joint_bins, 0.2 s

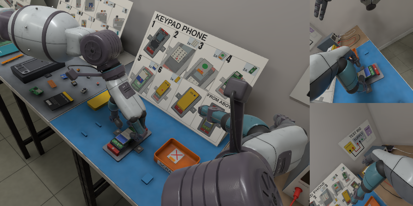R joints 78 64 -16 143 -136 87 -50, 664 -257 293, 66 60 -45, 63 -77 -11, 119, tips 21 -14 152, 30 130 154, 6 130 155. L joints 121 45 -85 115 102 -58 -23, 630 10 53, -2 -1 -100, -3 100 -1, 19, tips 24 -30 133, 25 -86 135, 9 -54 92. Torso joints 277. Camera 321 -302 586, 59 43 -68, 65 -75 9

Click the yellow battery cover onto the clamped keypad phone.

128 128 128 128 128 128 128 255 128 128 128 128 128 128 128 128 128 132 128 127 128 131 128 128 42 128 128 128 128 128 128 128 128 128 129
